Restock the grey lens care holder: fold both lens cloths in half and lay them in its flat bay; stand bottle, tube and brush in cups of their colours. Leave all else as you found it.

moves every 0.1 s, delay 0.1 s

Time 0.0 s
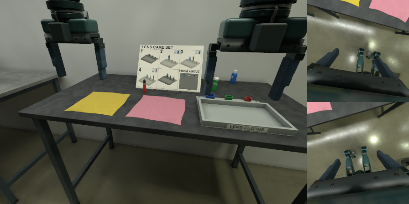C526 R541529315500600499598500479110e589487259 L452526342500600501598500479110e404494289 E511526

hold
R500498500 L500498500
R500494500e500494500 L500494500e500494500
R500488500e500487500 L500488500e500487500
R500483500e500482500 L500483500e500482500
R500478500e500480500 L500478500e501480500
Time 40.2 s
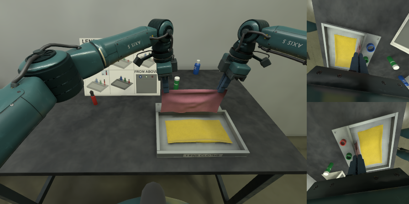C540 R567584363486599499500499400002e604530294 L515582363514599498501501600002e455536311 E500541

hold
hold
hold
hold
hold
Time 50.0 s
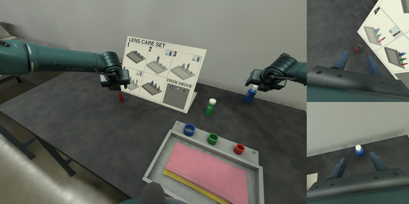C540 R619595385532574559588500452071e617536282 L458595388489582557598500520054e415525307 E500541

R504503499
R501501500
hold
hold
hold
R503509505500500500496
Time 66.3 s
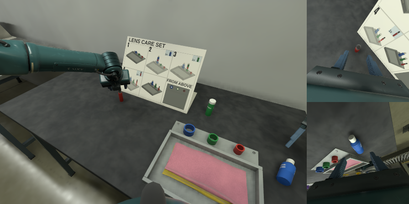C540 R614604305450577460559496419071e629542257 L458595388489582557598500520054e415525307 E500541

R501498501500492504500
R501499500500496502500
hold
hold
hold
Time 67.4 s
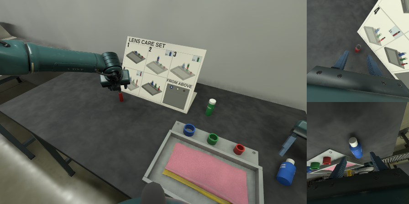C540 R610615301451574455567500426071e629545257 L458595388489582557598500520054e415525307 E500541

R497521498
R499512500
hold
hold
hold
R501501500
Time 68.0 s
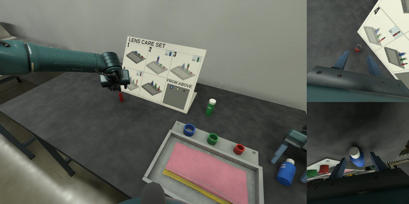C540 R609621300451574455567500426071e628547259 L458595388489582557598500520054e415525307 E500541

R501503500
R501504500500499500500
R500503500
hold
hold
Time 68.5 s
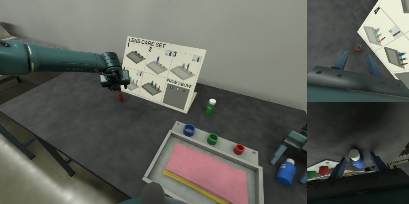C540 R609622300451574454568500426071e628547259 L458595388489582557598500520054e415525307 E500541

R500500500500500500460
R500500500500501500460
R500500500500501500460
R500500500500500500460
R500500500500500500460
R500500500500500500460
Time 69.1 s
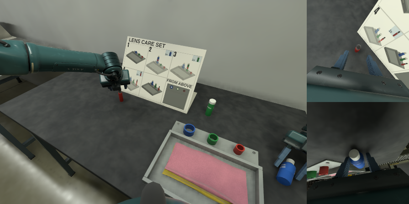C540 R609622300451574455567500426039e628547259 L458595388489582557598500520054e415525307 E500541

R500500500500500500465
hold
hold
R500489500
R500475500
R496464501501500500500
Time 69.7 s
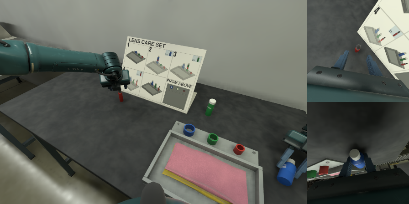C540 R609619300451574455567500426034e629546257 L458595388489582557598500520054e415525307 E500541

R490460504502500499500
R486469508506499495500
R482482511511497492500
R477491514513497490500
R474494516514498489500
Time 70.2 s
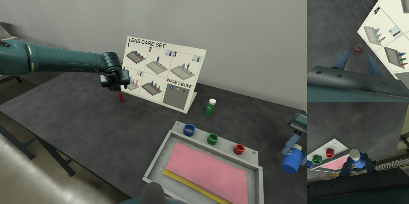C540 R602604305459584463570502428034e631542252 L458595388489582557598500520054e415525307 E500541

R472494517514497490500e500493502 Le500501500
R472493517514497490500
R473493517514497490500
R473494516514497490500
R472493517514497490500
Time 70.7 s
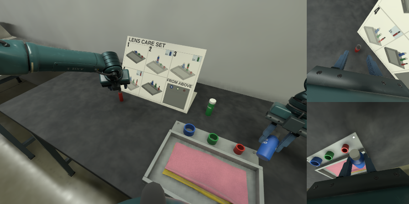C540 R587601314480597486574506433034e630539255 L458595388489582557598500520054e415525307 E500541

R471493517514498490500
R472493517514498490500
R472492517514497489500
R472492517514497489500
R472492517514497490500
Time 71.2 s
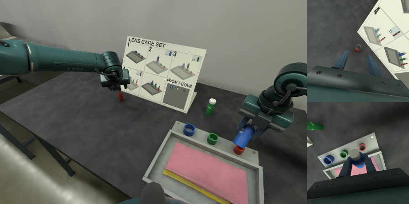C540 R571597324501599512579506439034e625537268 L458595388489582557598500520054e415525307 E500541

R472491517514497490500
R471491517514497490500e479492533
R472491516514497489500e475491534
R472491516514497489500e473491533
R471491516514497490500
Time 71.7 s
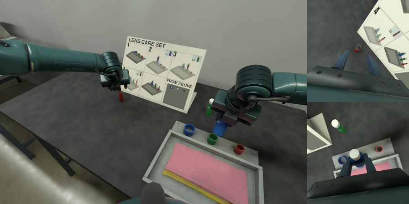C540 R556592333520590538583505445034e613533286 L458595388489582557598500520054e415525307 E500541

R471491516514497490500
R473491516514497489500
R474493515513497489500
R476500513511498492500
R481509510509498494500
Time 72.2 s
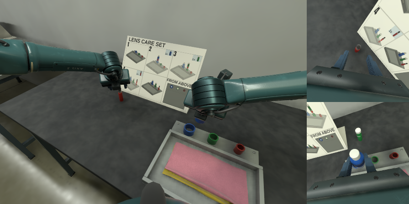C540 R541587342533572560587501451034e594531301 L458595388489582557598500520054e415525307 E500541

R489515506505499496500
R497517502
R500511500
hold
R500500499
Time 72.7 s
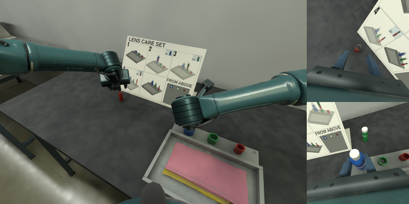C540 R537594344536567565588500452034e589534304 L458595388489582557598500520054e415525307 E500541

hold
hold
R501509501
R502518502
R502520502
R501516502
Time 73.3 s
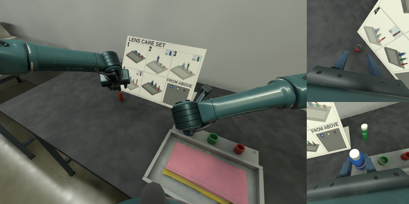C540 R538600345536567565588500452034e588538305 L458595388489582557598500520054e415525307 E500541

R500509500
hold
R500500500
hold
hold
R500502500
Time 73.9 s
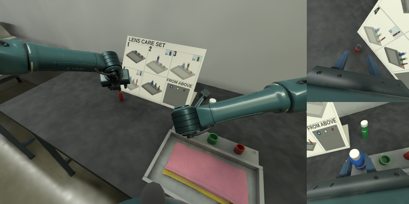C540 R538602345536567565588500452034e588539305 L458595388489582557598500520054e415525307 E500541

R499504500
R499506500
R500506500
R500506500
R500505500
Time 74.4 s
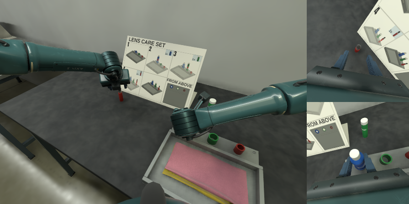C540 R538605345536567565588500452034e588541305 L458595388489582557598500520054e415525307 E500541

R500505500
R500505500
R500506500
R500506500
R500505500
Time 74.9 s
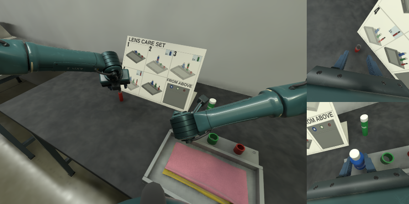C540 R538609345536567565588500452034e587542305 L458595388489582557598500520054e415525307 E500541

R500505500
R500505500
R500505500
R500505500
R500506500
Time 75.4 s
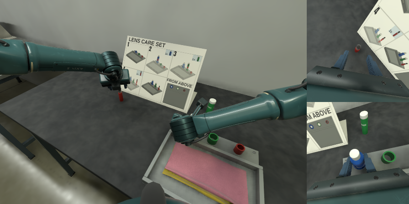C540 R538611345536567565588500452034e587544306 L458595388489582557598500520054e415525307 E500541

R500506499
R500506499
hold
R500501500
hold
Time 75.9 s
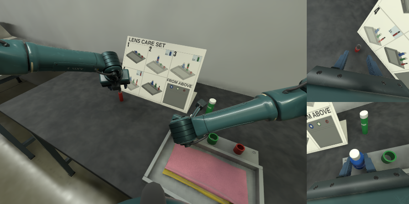C540 R538612345536566566588499452034e586544306 L458595388489582557598500520054e415525307 E500541

hold
hold
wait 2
R500501500500500501517
hold
hold
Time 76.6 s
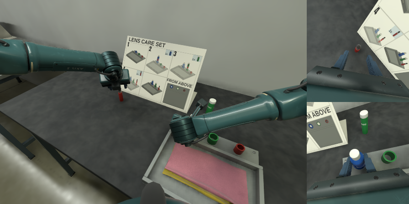C540 R538612345536567565588500452042e587544306 L458595388489582557598500520054e415525307 E500541

hold
hold
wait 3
R498491495
R495481489
R492471484
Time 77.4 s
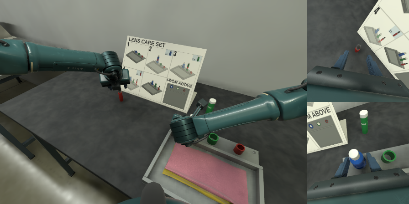C540 R537609344536567565588500452051e587542306 L458595388489582557598500520054e415525307 E500541

R493465484499499500509e496471501
R505466496497497500500e509465494
R518470511495495501506
R529479522494493502500
R533488528493492502500
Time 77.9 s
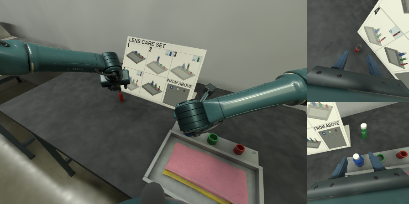C540 R540593342531571564590499457063e597529299 L458595388489582557598500520054e415525307 E500541

R534495530493491502500
R534499530493491503500
R533505527494492502500
R530507525495493502500
R522507519496495501500
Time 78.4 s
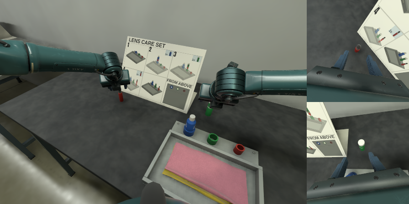C540 R559592358518580558596499472063e611529287 L458595388489582557598500520054e415525307 E500541

R515506513498497501500
R507504506
hold
R500500500500500500500
hold
hold
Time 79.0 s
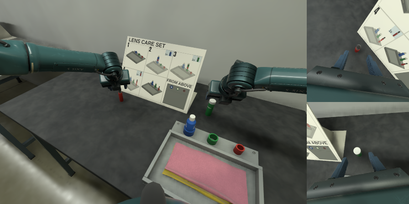C540 R564594363514582556597500476063e613530286 L458595388489582557598500520054e415525307 E500541

R500509504500500500495
R501519509499500500489
R502527513
R502530514500500500497
R503527513
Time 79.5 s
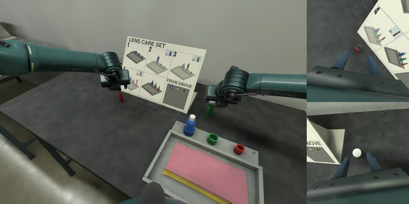C540 R565605368514582555597500476051e610535290 L458595388489582557598500520054e415525307 E500541

R502521512
R502517510
R502513509
R502507505
hold
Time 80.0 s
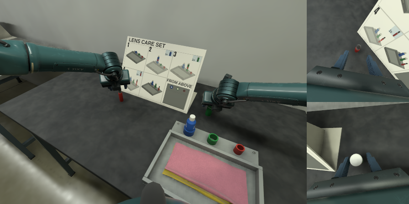C540 R566614373514582555597500476051e607539293 L458595388489582557598500520054e415525307 E500541

hold
R500500500500500500460
R500500500500500500460
R500500500500500500460
R500500500500500500463
R500500500
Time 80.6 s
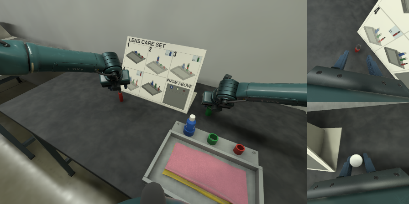C540 R566614373514582555597500476027e607539293 L458595388489582557598500520054e415525307 E500541

hold
hold
hold
R500488500 L502502500
R498475499 L504504500499501500500
R489466498e499480499 L503503500
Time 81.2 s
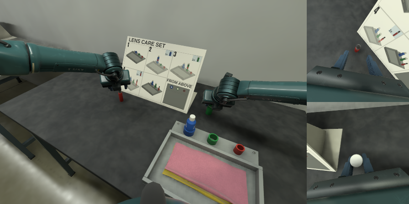C540 R566608373514582555597500476027e607537292 L459596388489582556598500520054e416525307 E500541

R478464495500499500500e494479503
R466471492
R460481491500499500500
R466490493500499500500
R475493495
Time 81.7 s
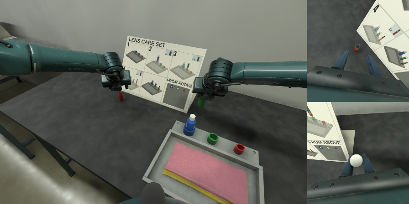C540 R549594369513582556597500478027e601529296 L459596388489582556598500519054e416525307 E500541

R487497497500499501500
hold
hold
L498509505500500500497
L496518510500500500490
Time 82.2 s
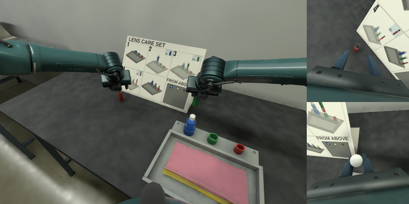C540 R546593368512582556598501478027e599529297 L459597389489582556598500519054e416526308 E500541

L495525514
L494526516501500501500
L495523514
L497519512
L497516510
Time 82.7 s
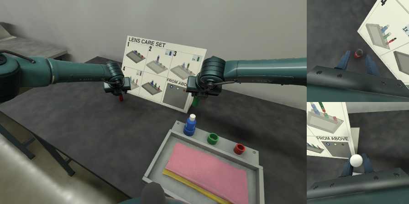C540 R546594368512582556598501478027e599529297 L456610397488582556598501519044e421536311 E500541

L498513508
L499507505
hold
hold
L500500500500500500460
L499500500500500500460
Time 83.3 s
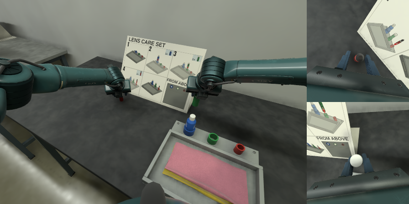C540 R546594368512582556598501478027e599529297 L456613399488582557598500519044e424540311 E500541

L500500500500500500460
L500499500500500500464
hold
hold
hold
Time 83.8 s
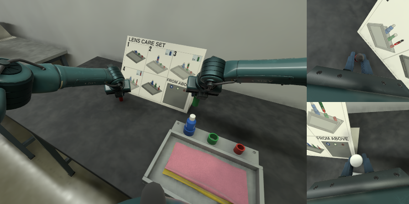C540 R546594368512582556598501478027e599529297 L456613399489582557598500519018e423540311 E500541

hold
L500488500
L499475498
L494467490
L488466479
L481473467
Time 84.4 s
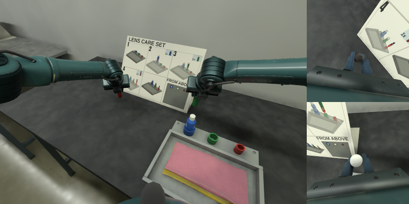C540 R546594368512582556598501478027e599529297 L454602396489581557598500519018e416530308 E500541

L477484458
L476491456e460481475
L477492459e465485475
L481494467
L487496477
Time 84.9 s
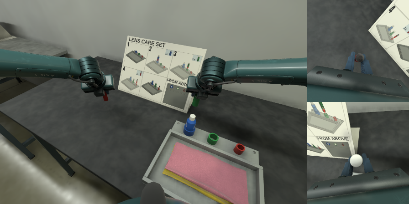C540 R546594368512582556598501478027e600529297 L442594375489581557598500519018e396521296 E500541

L493498488e487503491
L498500496500500499500e494505497
hold
L500501500500500500500
B500500499
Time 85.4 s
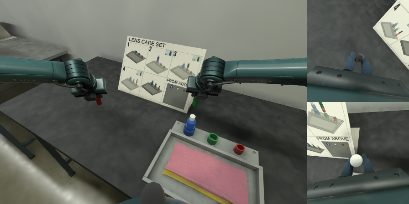C540 R546594368512582556598501478027e599529297 L439594370489582557598499519018e392522294 E500541

B500499492
B500498479
B499497464
B499495451
B499494441
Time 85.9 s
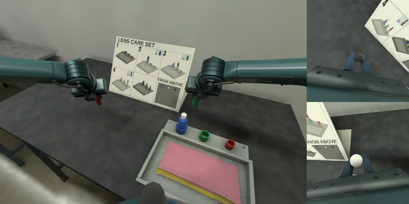C540 R546594368512582556598500478027e600529297 L440594370489582557598499519018e393522294 E500541

B499493435
B499493430
B499493429
B499494432
B499494438
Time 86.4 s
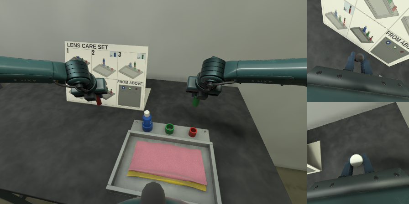C540 R546594368512582556598501478027e599529297 L439594370489582557598500519018e392522294 E500541

B499495447
B499496458
B500497472
B500498486
hold
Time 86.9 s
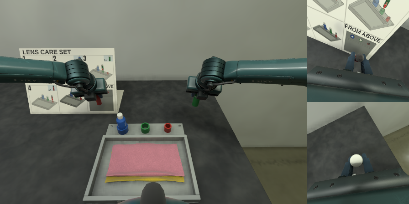C540 R546594368512582556598501479027e599529297 L439594370489582557598500519018e392522294 E500541

hold
hold
hold
hold
R489498495
R475496490
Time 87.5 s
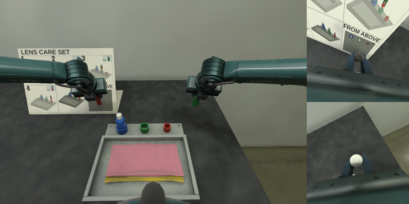C540 R545594368512582556598501478027e599529298 L439594370489582557598500519018e392522294 E500541

R464495487
R457494484
R454493482
R452492482
R452493482
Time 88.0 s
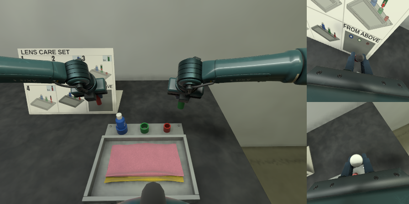C540 R524590360512582556598500478027e583527306 L439594370489582557598500519018e392522294 E500541

R453493482499499500500
R453493482
R453494482
R458502483
R465511486
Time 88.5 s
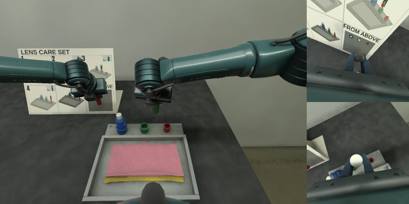C540 R498587351512582556598500479027e562526311 L439594370489582557598500519018e392522294 E500541

R480517493
R494518498
R500511500
R501504500
hold
